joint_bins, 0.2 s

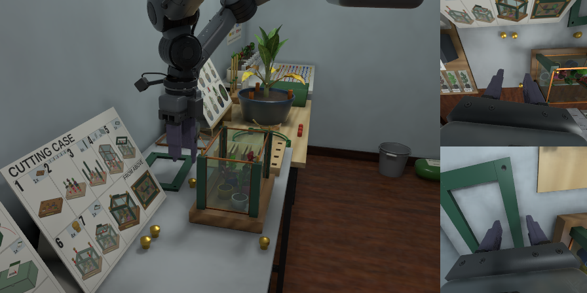R joints 63 4 -124 48 -46 1 55, 484 -102 44, -1 0 -100, -100 4 1, 52. L joints 87 51 -118 108 -62 -10 -56, 410 287 247, 0 0 -100, -35 -94 0, 42. Torso joints 659. Base. Camera 244 1056 571, 10 -92 -38, -99 -12 3

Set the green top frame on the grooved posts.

112 108 123 88 133 140 119 142 128 128 128 128 128 128 128 115 128 128 128 128
